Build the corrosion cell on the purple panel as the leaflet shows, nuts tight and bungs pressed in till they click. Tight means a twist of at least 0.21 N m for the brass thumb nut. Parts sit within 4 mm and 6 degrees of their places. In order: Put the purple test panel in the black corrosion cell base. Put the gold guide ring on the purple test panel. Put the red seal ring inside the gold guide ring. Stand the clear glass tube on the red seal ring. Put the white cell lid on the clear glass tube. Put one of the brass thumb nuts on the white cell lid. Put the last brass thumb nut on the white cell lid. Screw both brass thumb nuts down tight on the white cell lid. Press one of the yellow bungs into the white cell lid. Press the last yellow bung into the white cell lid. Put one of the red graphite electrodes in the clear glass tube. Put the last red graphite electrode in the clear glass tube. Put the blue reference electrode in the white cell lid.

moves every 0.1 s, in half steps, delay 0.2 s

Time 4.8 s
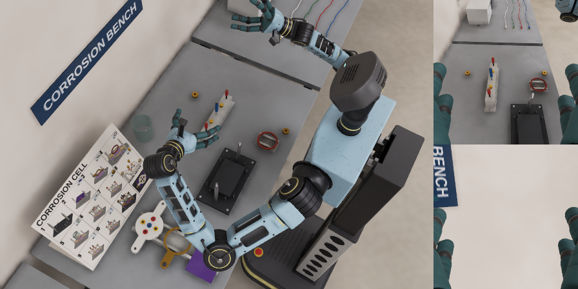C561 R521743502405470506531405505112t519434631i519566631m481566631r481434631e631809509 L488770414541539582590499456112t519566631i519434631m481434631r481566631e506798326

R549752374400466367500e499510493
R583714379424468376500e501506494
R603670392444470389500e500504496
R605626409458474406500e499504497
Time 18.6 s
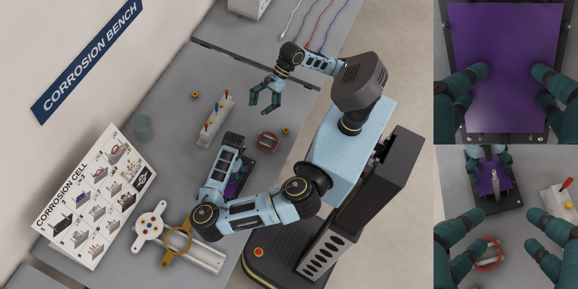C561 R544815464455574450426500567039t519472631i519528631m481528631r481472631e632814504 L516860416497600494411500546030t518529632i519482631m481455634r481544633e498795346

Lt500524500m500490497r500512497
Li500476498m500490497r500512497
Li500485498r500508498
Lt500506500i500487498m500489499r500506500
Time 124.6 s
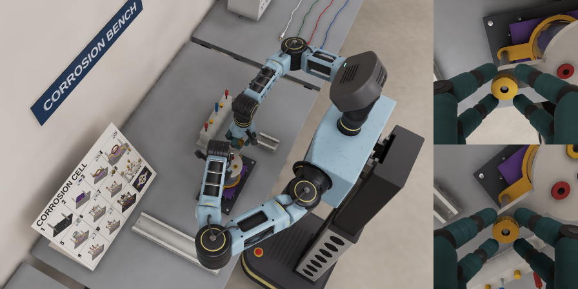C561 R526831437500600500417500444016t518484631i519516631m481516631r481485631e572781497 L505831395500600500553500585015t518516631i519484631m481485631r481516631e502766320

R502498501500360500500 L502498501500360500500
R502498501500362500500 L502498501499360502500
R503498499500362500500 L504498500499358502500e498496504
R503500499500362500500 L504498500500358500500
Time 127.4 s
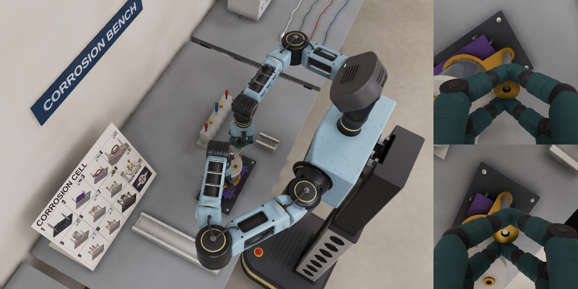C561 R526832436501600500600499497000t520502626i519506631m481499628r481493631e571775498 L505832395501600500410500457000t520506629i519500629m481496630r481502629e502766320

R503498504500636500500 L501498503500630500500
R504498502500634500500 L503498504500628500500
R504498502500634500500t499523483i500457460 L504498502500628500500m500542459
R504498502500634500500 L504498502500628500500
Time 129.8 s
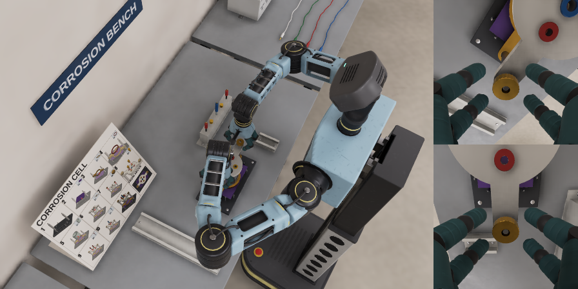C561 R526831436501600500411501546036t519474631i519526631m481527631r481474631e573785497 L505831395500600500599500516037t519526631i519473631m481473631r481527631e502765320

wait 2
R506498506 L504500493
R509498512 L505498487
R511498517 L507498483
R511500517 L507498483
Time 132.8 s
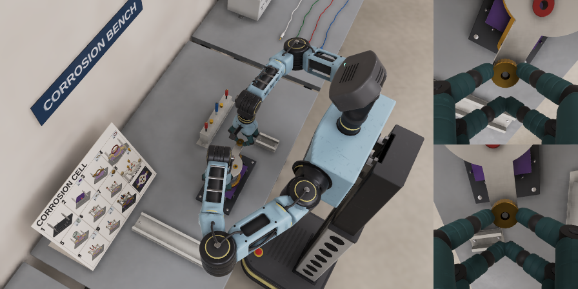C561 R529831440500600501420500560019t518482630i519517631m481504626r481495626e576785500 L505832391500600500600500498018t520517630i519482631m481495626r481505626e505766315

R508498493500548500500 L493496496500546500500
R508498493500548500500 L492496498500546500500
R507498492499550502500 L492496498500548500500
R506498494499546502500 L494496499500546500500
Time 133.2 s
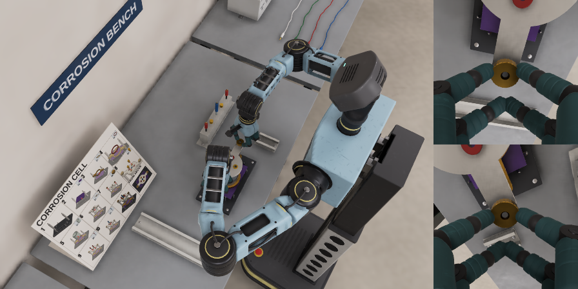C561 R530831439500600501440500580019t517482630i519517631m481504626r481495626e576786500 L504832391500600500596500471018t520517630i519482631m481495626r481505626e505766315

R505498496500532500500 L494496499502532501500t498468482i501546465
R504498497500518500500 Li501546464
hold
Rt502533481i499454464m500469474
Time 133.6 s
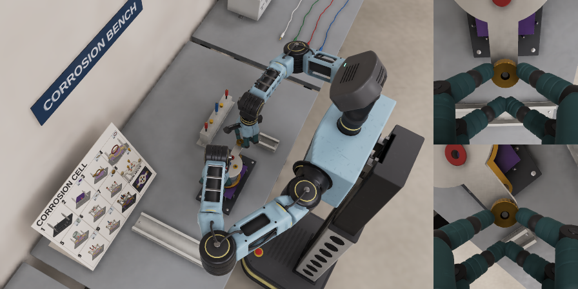C561 R531832439500600500459500591018t517482630i519517631m481504626r481495626e576787499 L503832391500600500587500450018t520517630i519482631m481495626r481505626e504766315

hold
R501498498
R501498498500508500500i499454464 L497496496500506500500
R500498496498520499500i499454464e500500500 L495496497500516500500e498492504
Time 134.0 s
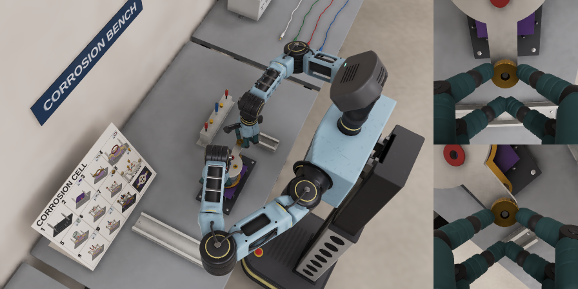C561 R531832439500600500462500592018t518482630i519517631m481504626r481495626e576788499 L503832391500600500586500448018t518517630i519482631m481495626r481505626e505766315

R501498494498530499500i499454464 L494496499500526500500
R501498494498536499500i499454464 L494496499500532500500
R501498494500530500500i499454464 L493496501500534500500
R502498496500520500500i499454464 L493496501500534500500
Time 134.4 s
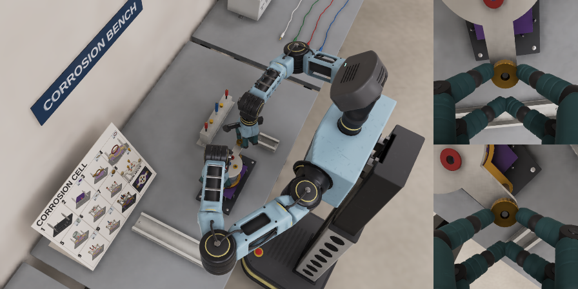C561 R531832438500600500472500596018t518482630i519517631m481504626r481495626e576788499 L503832392500600500580500440018t518517630i519482631m481495626r481505626e504766316

Rt501533482i498454464 L493496501500528500500
Ri498454464 L494496499
Ri498454464
Ri498454464
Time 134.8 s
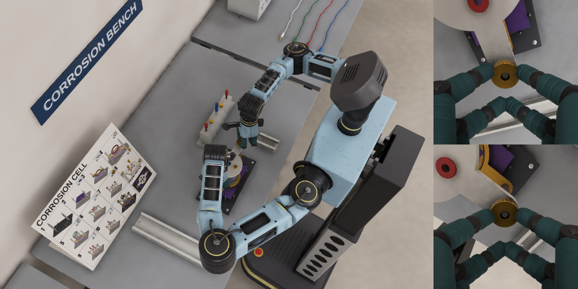C561 R531831438500600500482500598018t518482630i519517631m481504626r481495626e575788498 L502832392501600500568499426018t518517630i519482631m481495626r481505626e504766316

Ri498454464
Ri498454464
Ri498454464 L495496497499502502500
Ri498454464 L494496499501512503500
Ri498454464 L493496501501522503500
Ri498454464 L493496501501528503500
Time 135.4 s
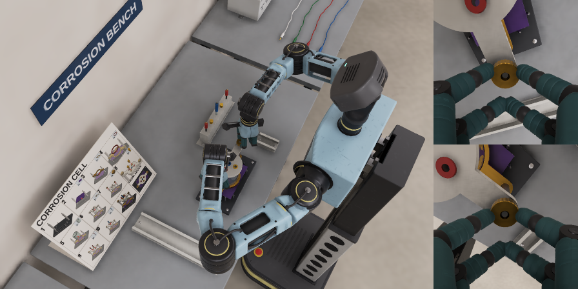C561 R531831438500600500482500598018t518482630i519517631m481504626r481495626e575788498 L502832392500600500566499425018t518517630i519482631m481495626r481505626e504766317

Ri498454464 L492496502499532502500
Ri498454464 L492496502500534500500
Ri498454464 L492496502500532500500
Ri498454464 L492496502502522501500
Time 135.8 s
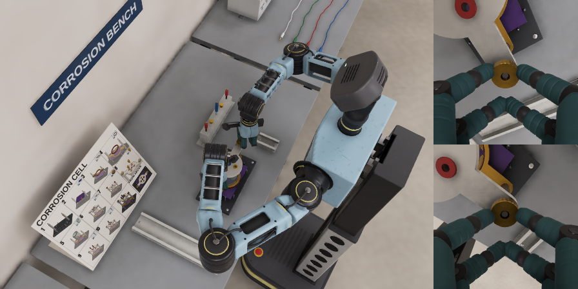C561 R531831438500600500482500598018t518482630i519517631m481504626r481495626e575788498 L502832393500600500552500415018t518517630i519482631m481495626r481505626e503766317

Ri498454463
Ri498454463
Ri498454463
Rt501532482i498454463
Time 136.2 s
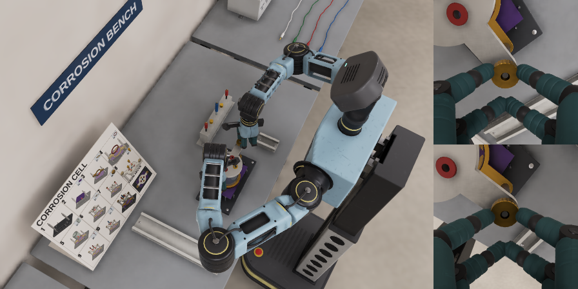C561 R531831438500600500482500598018t518482630i519517631m481504626r481495626e575788498 L502832393500600500542500409018t518517630i519482631m481495626r481505626e503766317

Ri498454463
Ri498454463 L495496502499506502500
Ri498454463 L495496502500516500500
Ri498454463 L494496503500526500500
Ri498454463 L493496505500530500500t500469483i501546463
Ri498454463 L493496505499532502500
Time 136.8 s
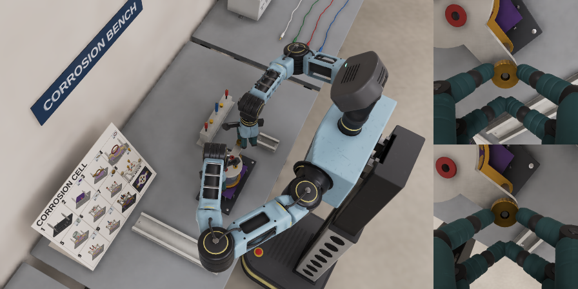C561 R531831438500600500482500598018t518482630i519517631m481504626r481495626e575788498 L501832393500600500538500408018t518517630i519482631m481495626r481505626e503766318

Ri498454463 L493496505501532503500
Ri497454463 L493496505502526501500
Ri497454463 L494496503502516501500
Ri497454463
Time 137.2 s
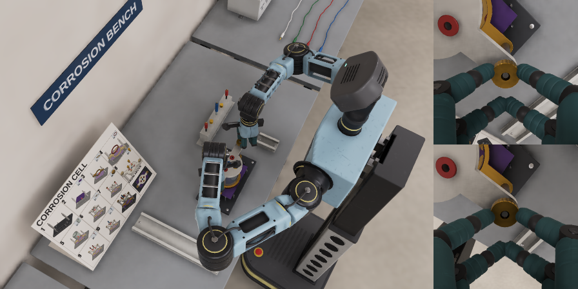C561 R531831438500600500482500598018t518482630i519517631m481504626r481495626e576788498 L501832394500600500521500402018t519517630i519483631m481495626r481505626e502766319

Ri497454463
Ri497454463
Ri497454463
Ri497454463 L500500500500500500500
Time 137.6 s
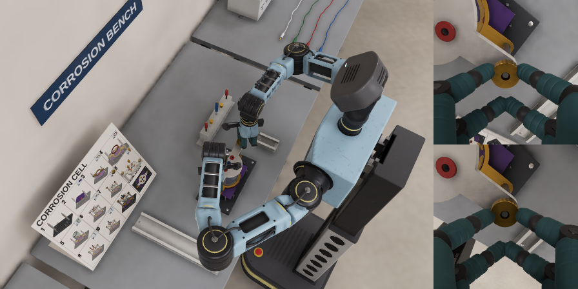C561 R531831438500600500482500598018t518482630i519517631m481504626r481495626e576788498 L501832394500600500513500401018t519517630i519483631m481495626r481505626e502766319

Ri497454463
Ri497454462
Ri497454462
Ri497454463 L503500499
Ri497454463
Ri497454463
Ri497454463 L498498499
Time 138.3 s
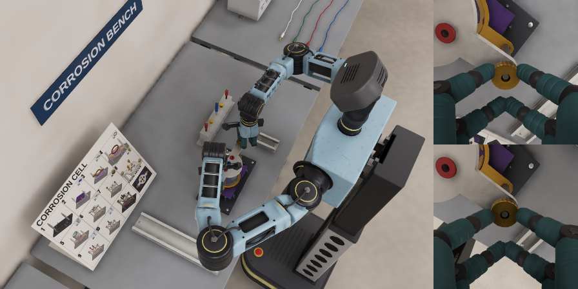C561 R531831438500600500482500598018t518482630i519517631m481504626r481495626e576788498 L502832394500600500513500401017t519516630i519483630m481495626r481505626e502766319

Ri497454463 Lt500471484i501543466m500530476r500470476
Ri497454463 Lt500485494i500524488m500516490r500484490
Ri497454463 Lt500501500i500499500m500499500r500501500
Ri497454463 Lt500503500i500498500m500498500r500502500
Ri497454462 Lt500504500i500496500m500496500r500504500
Ri497454462 Lt500508500i500493500m500488502r500512502
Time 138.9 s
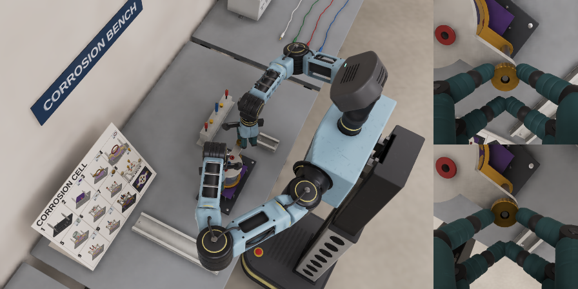C561 R531831438500600500482500598018t518482630i519517631m481504626r481495626e576788498 L502832394500600500513500401019t519517630i519482630m481494626r481506626e502766319

Ri497454462 Lt500509500i500491500m500486503r500514503
Ri497454462 Lt500506501i500494501m500486504r500514504
Ri497454462 Lt500502501i500498501m500490503r500510503
Ri497454462
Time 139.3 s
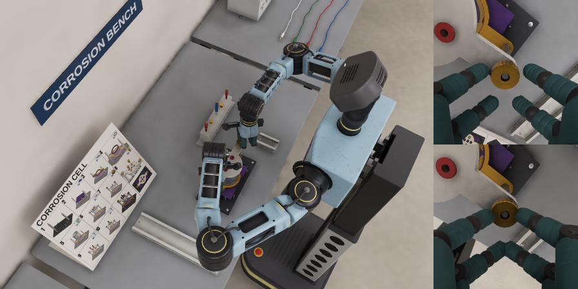C561 R531831438500600500482500598018t518482630i519517631m481504626r481495626e576788498 L501832394500600500513500401035t519526630i519474630m481483629r481517628e502766318

Ri497454462 Li500501500m500496501r500504501
Ri497454462
Ri496454462
Ri496454462
Ri496454462
Rt501532483i496454462 L499498497499476502500
Ri496454462 L498496492499440502500
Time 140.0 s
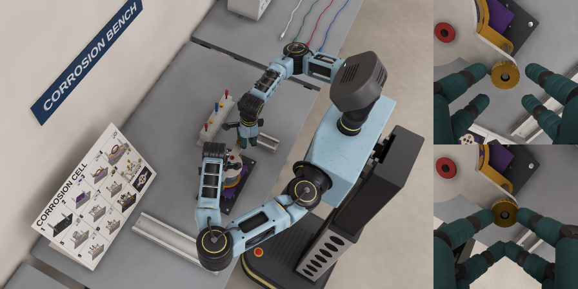C561 R531831438500600500482500598018t518482630i519517631m481504626r481495626e576788498 L501832394500600500513500401036t519526631i519474631m481474631r481525631e503766318

Ri496454462 L500496488502410501500
Ri496454462 L506496485502394501500
Ri496454462 L510498485502390501500
Ri496454462 L516498488500388500500
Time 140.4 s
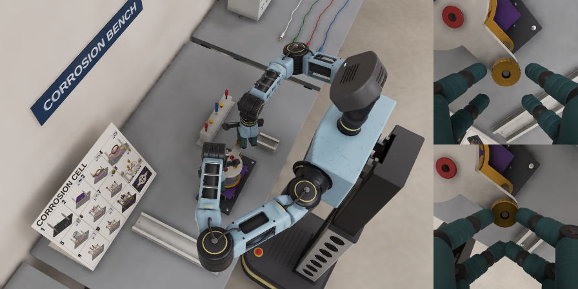C561 R531831438500600500482500598018t518482630i519517631m481504626r481495626e576788498 L501832393500600500540500408036t519526631i519474631m481474631r481526631e503766317

Ri496454462 L517498489500388500500
Ri496454462 L518498492500388500500e506498494
Ri496454462 L521500495502388501500e504498497
Ri496454462 L522500498502388501500e503496499
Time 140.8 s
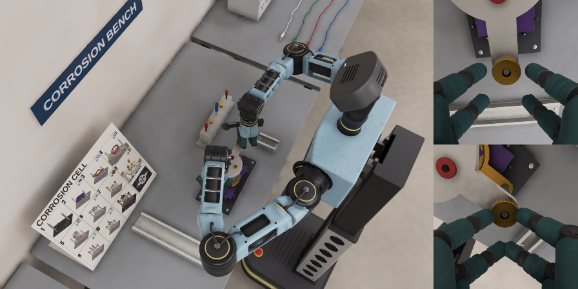C561 R531831438500600500482500598018t518482630i519517631m481504626r481495626e576788498 L503831391499600500588500452036t519526631i519474631m481474631r481526631e505767315

Ri496454462 L520500502502388501500e498498504
Ri496454462 L519498503501388498500t500499500i500501500m500501500r500499500
Ri496454462 L515498506501410498500t500488500i500512500m500512500r500488500
Ri496454462 L511500504500446500500
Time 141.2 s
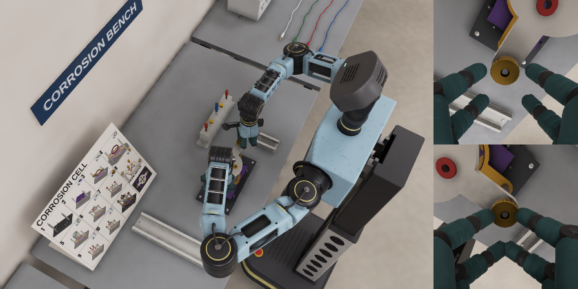C561 R531831438500600500482500598018t518482630i519517631m481504626r481495626e576788498 L506832390499600500599501516036t519526631i519474631m481474631r481526631e505767314

Ri496454462 Lt500488500i500512500m500512500r500488500
Ri496454462 Lt500493497i500511496m500510496r500490496
Ri496454462 Lt500481490i500530484m500526485r500475485
Ri496454462 Lt500470481i500544468m500537471r500463471
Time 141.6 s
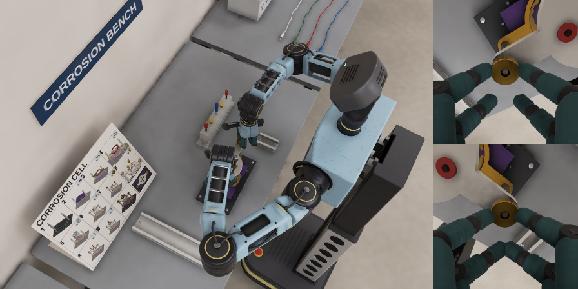C561 R531831438500600500482500598018t518482630i519517631m481504626r481495626e576788498 L507831391499600500584501554022t519518632i519480632m481485631r481515631e505767315

Ri496454462 Lt500469480i500546465m500533472r500467473
Ri496454462 Lt500467480i500547464m500532473r500468474
Ri496454462 Lt500468481m500532474
Ri496454462
Ri496454462
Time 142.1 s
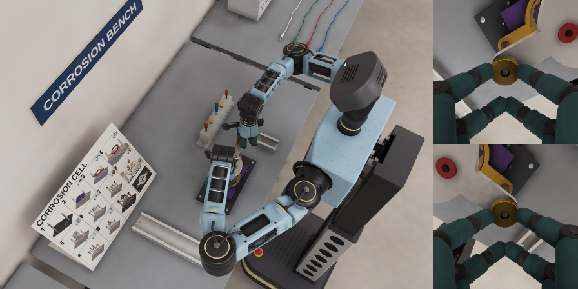C561 R531831438500600500482500598018t518482630i519517631m481504626r481495626e576788498 L507832391499600500584501554018t519517630i519482631m481495626r481505626e504767315

Ri495454461
Ri495454461
Ri495454461
Ri495454462
Ri495454462
Ri495454462 L501496498500510500500
Ri495454461 L499496497500524500500
Ri495454461 L497498496500536500500
Ri495454461 L495498497500542500500
Ri495454461 L496498498501534498500
Ri495454461
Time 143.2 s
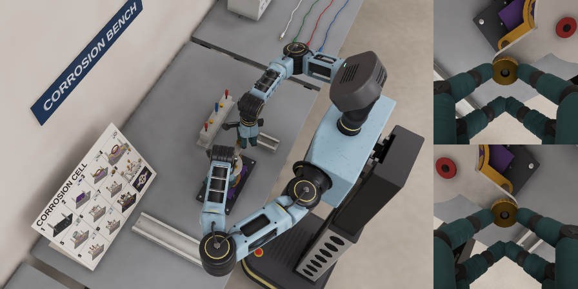C561 R531831438500600500482500598018t518482630i519517631m481504626r481495626e576788498 L507832391499600499590501544018t519517630i519482631m481495626r481505626e505767315

Ri495454461
Ri495454461 L503496499500502500500
Ri495454461
Ri495454461
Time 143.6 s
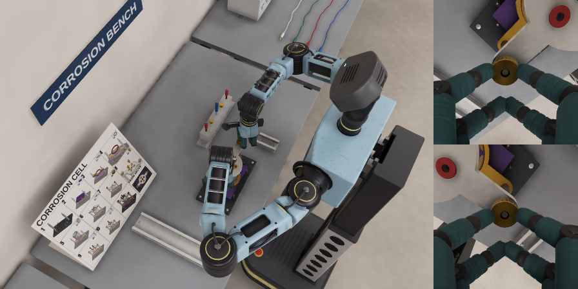C561 R531831438500600500482500598018t518482630i519517631m481504626r481495626e576788498 L506832390500600500595500530018t519517630i519482631m481495626r481505626e505767315

Ri495454461 L500498500502502501500
Ri495454461 L500498500502512501500
Ri495454461 L498498499502522501500
Ri495454461 L496498498501530498500
Ri495454461 L496496498501532498500
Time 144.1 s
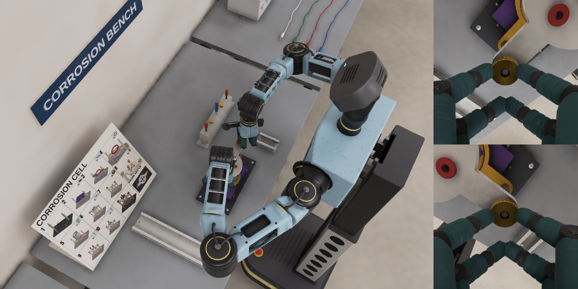C561 R531831438500600500482500598018t518482630i519517631m481504626r481495626e576788498 L506832390499600500596501526018t519517630i519482631m481495626r481505626e505767315

Ri495454461 L496496500500534500500
Ri495454461 L496498500500532500500
Ri495454461 L498498499500522500500
Ri495454461
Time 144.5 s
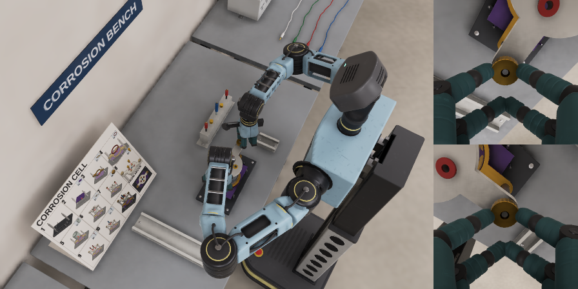C561 R531831438500600500482500598018t518482630i519517631m481504626r481495626e576788498 L505832390500600500600500507018t519517630i519482631m481495626r481505626e505767314

Ri495454461
Ri495454461 Lt499468482i500547463
Ri494454461
Ri494454461
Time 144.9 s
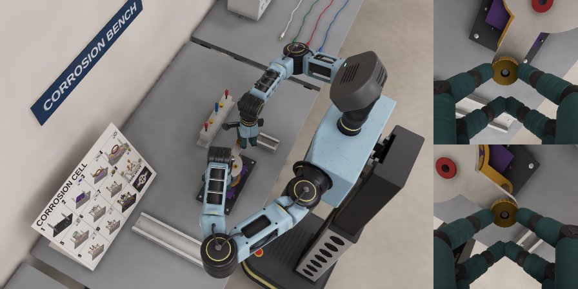C561 R531831438500600500482500598018t518482630i519517631m481504626r481495626e576788498 L505832390500600500600500500018t519517630i519482631m481495626r481505626e505767314

Ri494454461 L500496500500506500500
Ri494454461 L498496499500518500500
Ri494454461 L497498501501526498500
Ri494454461 L496498500501532498500
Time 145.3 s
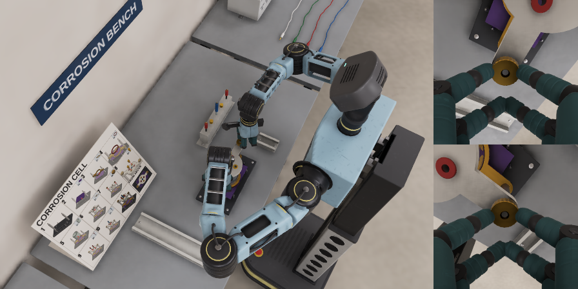C561 R531831438500600500482500598018t518482630i519517631m481504626r481495626e576788498 L505832390500600500600500499018t518517630i519482631m481495626r481505626e505767314

Ri494454461 L496498500500532500500
Ri494454461 L496496500500534500500
Ri494454461 L497496501500526500500
Ri494454461
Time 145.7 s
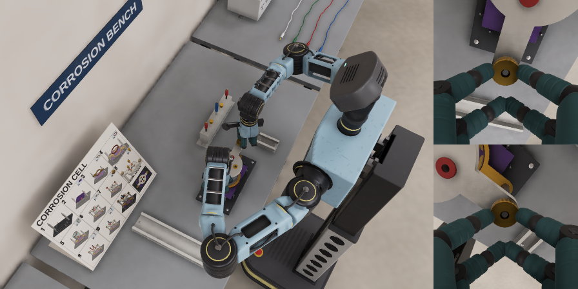C561 R531831438500600500482500598018t518482630i519517631m481504626r481495626e576788498 L504832390500600500598500480018t518517630i519482631m481495626r481505626e505767314

Ri494454461 L500498500500506500500
Ri494454461
Ri494454461
Ri494454461
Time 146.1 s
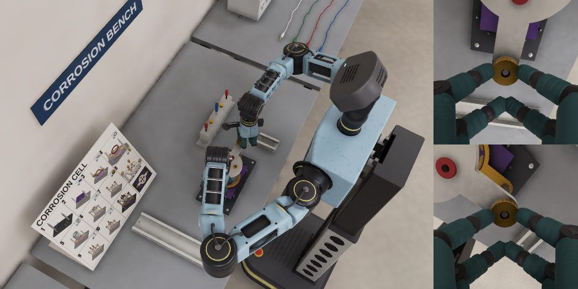C561 R531831438500600500482500598018t518482630i519517631m481504626r481495626e576788498 L504832390500600500596500471018t518517630i519482631m481495626r481505626e505767314

Ri494454461 L500496500500502500500
Ri494454461 L500496500500512500500e499492502
Ri494454461 L497498501500522500500
Ri494454461 L496498503500530500500
Ri494454461 L496498503500532500500
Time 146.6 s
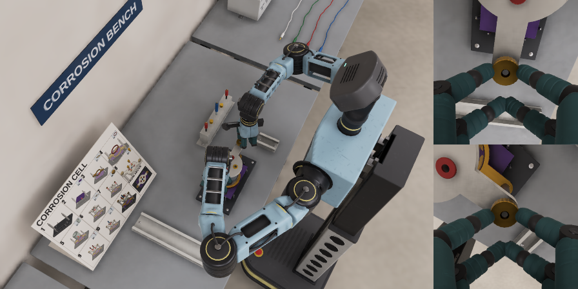C561 R531831438500600500482500598018t518482630i519517631m481504626r481495626e576788498 L503832390500600500594500467018t518517630i519482631m481495626r481505626e505767315

Ri494454461 L496496503500532500500
Ri494454461 L496496503500530500500
Ri494454461 L497496501500522500500
Ri494454461 Lt501468482i499547462
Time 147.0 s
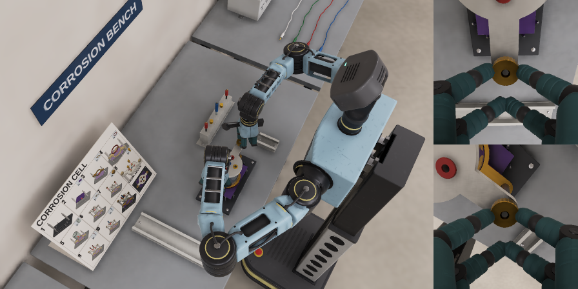C561 R531831438500600500482500598018t518482630i519517631m481504626r481495626e576788498 L503832391500600500586500450018t518517630i519482631m481495626r481505626e505766315

Ri494454461
Ri494454461
Ri494454461
Ri494454461
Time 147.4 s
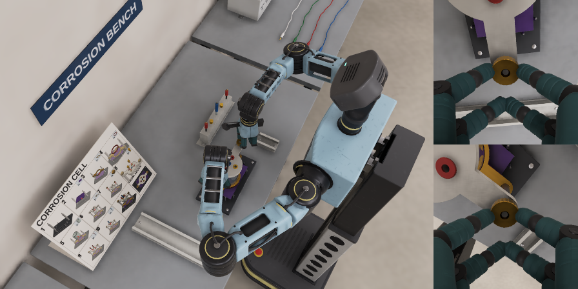C561 R531831438500600500482500598018t518482630i519517631m481504626r481495626e576788498 L502832391500600500582500443018t519517630i519482631m481495626r481505626e505767315

Ri494454461 L501498503502506501500
Ri493454460 L499498502502516501500
Ri493454460 L498496504502526501500
Ri493454460 L497496505500530500500
Rt502531484i493454461 L497496505500532500500
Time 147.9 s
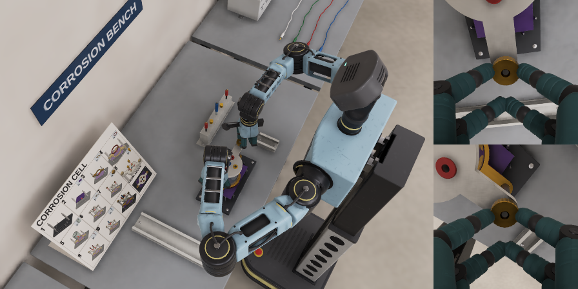C561 R531831438500600500482500598018t518482630i519517631m481504626r481495626e576788498 L502832391500600500580500440018t519517630i519482631m481495626r481505626e505767315

Ri493454461 L497496505500534500500
Ri493454460 L498496504500526500500
Ri493454460 L499496502500516500500
Ri493454460
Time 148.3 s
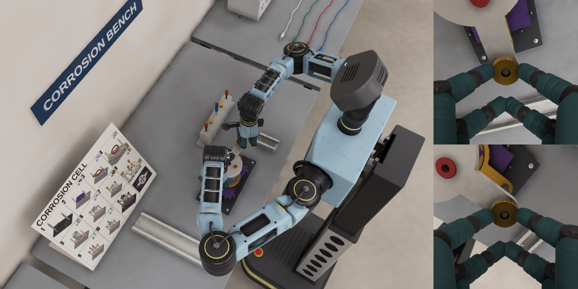C561 R531831438500600500482500598018t519482630i519517631m481504626r481495626e576788498 L501832392500600500568500426018t519517630i519482631m481495626r481505626e504767316

Ri493454461
Ri493454461 L502498501
Ri493454461
Rt500532483i493454460 L502496501500502500500
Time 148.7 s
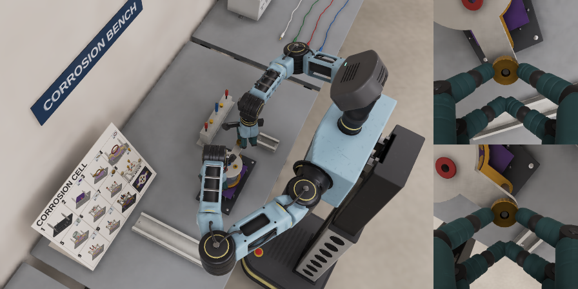C561 R531831438500600500482500598018t519482630i519517631m481504626r481495626e576788498 L501832392500600500562500422018t519517630i519482631m481495626r481505626e504767316

Ri493454460 L501496503500510500500
Ri493454461 L500496504500520500500
Ri493454461 L499496506501528498500
Ri493454460 L499496506501530498500
Ri493454460 L499496506500532500500
